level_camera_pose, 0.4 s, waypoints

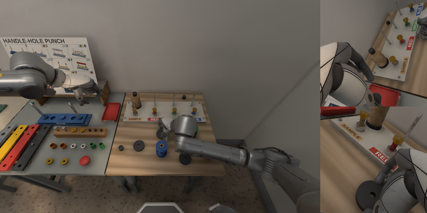R 9 640 376, -20 98 -8, -35 0 94, 32, tips 14 17 125, 16 82 124, 7 47 70, -11 45 62. L -298 425 415, 0 100 0, -71 0 -71, 12, tips 16 -31 122, 18 -71 123, 7 -47 80, -11 -43 71. Base. Head 0 48. Camera 648, 0 74 67, 100 0 0
R502660344480598492465500594032t500500500i500500500m500500500r500500500 L425606354500600500429500429012t500500500i500500500m500500500r500500500 B500500500 E500500

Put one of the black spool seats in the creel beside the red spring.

R501645350480598492465500594016t500507500i501494499m500501497r499502498 L425606354500600500429500429013m499500500r500500499
